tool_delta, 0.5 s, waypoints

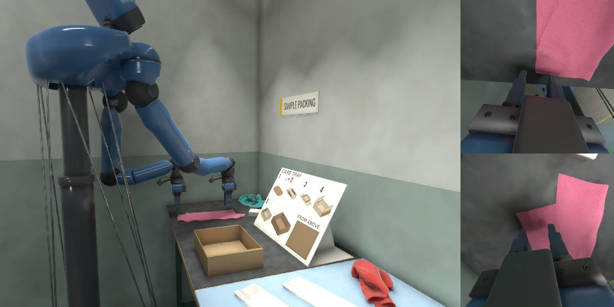R -16 416 1452, -1 100 0, 20 0 -98, 40. L -277 412 1401, 0 100 1, 20 1 -98, 40. Base. Camera 462, 0 10 100, 100 1 0

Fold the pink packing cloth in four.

R510498515500501493500 L521523530500500489500 B500500500
